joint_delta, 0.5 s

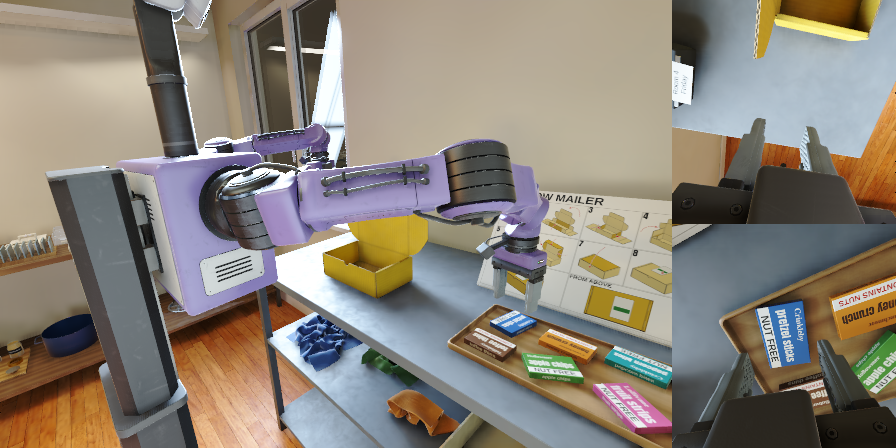R joints 104 57 54 75 -51 -82 52, 560 -433 75, 0 1 -100, -27 -96 -1, 66. L joints 107 41 79 73 -39 -112 -25, 600 255 247, 0 -6 -100, -100 4 0, 38. Torso joints 752. Base. Camera -155 -670 469, 63 73 -27, 74 -67 -8

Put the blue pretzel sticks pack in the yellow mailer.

R458484492479485553474500 L500500500500499501501500 B500500500
